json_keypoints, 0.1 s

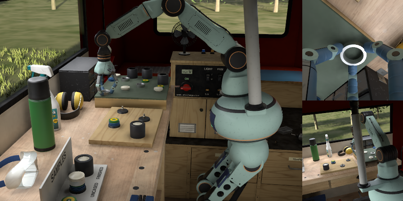R 576 57 75, 0 -1 -100, 99 14 0, 40, tips 0 -27 147, 26 14 146, -24 14 146. Base. Camera 184 1693 609, 10 -94 -33, -99 -11 0
{"arm": {"points": [576.4, 58.0, 195.4, 546.7, 53.0, 75.4, 606.2, 61.5, 75.3], "thumb": [0.0, -27.1, 146.6], "index": [25.6, 14.5, 146.4], "middle": [-24.0, 13.9, 146.2]}, "base": [0.0, 0.0, 0.000]}

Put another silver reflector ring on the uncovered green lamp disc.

{"arm": {"points": [575.7, 61.0, 211.7, 553.3, 56.9, 91.7, 598.2, 63.4, 91.7], "thumb": [0.0, -18.9, 143.9], "index": [15.2, 8.3, 142.7], "middle": [-13.5, 7.6, 142.0]}, "base": [-0.1, 0.2, 0.000]}
